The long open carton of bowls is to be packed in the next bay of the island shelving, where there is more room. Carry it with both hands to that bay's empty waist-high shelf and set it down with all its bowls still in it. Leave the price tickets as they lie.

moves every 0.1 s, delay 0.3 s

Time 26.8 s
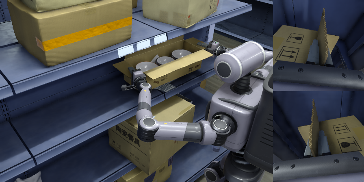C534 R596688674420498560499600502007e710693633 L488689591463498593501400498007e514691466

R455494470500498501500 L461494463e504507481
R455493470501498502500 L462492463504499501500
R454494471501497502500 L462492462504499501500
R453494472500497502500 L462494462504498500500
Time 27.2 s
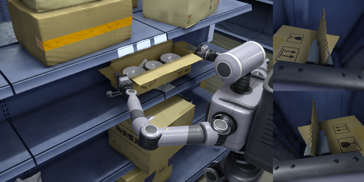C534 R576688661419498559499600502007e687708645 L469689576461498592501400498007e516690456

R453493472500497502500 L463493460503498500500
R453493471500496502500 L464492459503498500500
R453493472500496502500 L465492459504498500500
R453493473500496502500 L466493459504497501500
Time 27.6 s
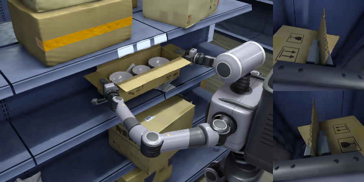C534 R558688651417497556499600502007e666715647 L454689563459497591502400498007e517694452

R453493473500496502500 L467493458503497501500
R454494473500496502500 L468493458503497501500
R458494476500496502500e476499490 L472494462504497501500e500479504
R462495479500496502500e468495483 L476495466504497501500e499479506
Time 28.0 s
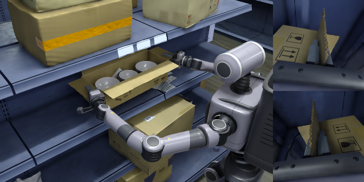C534 R538688639415498552499600502007e643719642 L437689546454498589501400498007e518697450

R467496480500497503500e471498483 L479494468503498501500e498489508
R471499481500497502500 L482497471503498501500e497501509
R478499487500497502500 L487500479e497506510
R484500491 L492499484503499501500e496505508
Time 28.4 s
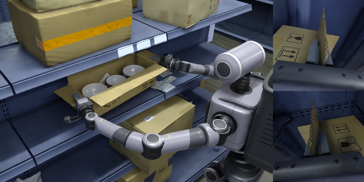C534 R517689627412497547498600502007e623718633 L423689529449497586502400498007e517692452

R490501494499498501500 L496500489502500500500e499504506
R494501496 L498502492e499505506
R499501498499500501500 L500502496e500505505
R501503499499500501500 L502503498502502500500e500504503
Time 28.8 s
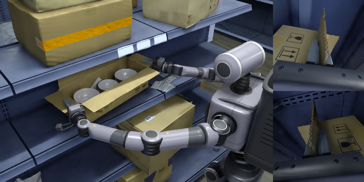C534 R507692622410498543498600502007e617718629 L416692520446498584502400498007e516693455

R503503500e501504500 L504502499e499504500
R503502500499500501500 L504501499502502500500e501504501
R502502500 L503500499e500504502
R502503501499500500500e501504500 L503501500e500502501
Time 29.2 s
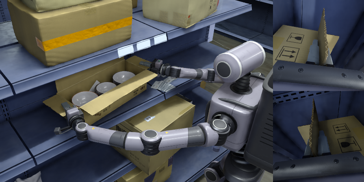C534 R505695621410499543500600501007e617718628 L415695519446499584500400499007e516694455

Le500502500
hold
hold
R501497500500500501500 L501497500503500500500
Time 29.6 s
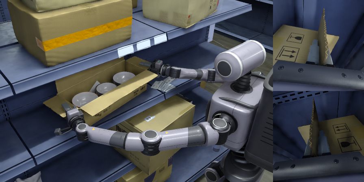C534 R506695621410499543498600500007e617720627 L415695519446499584499400498007e516694456

hold
L501497500502500501500
hold
L501497500503500500500
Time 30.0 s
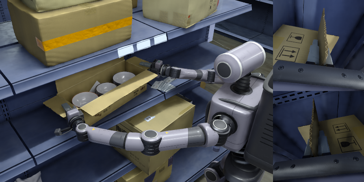C534 R506695621410499543498600499007e617720627 L415696519445499584499400498007e516694456

hold
hold
hold
hold
R501499500500500500523 L501498500499500501523
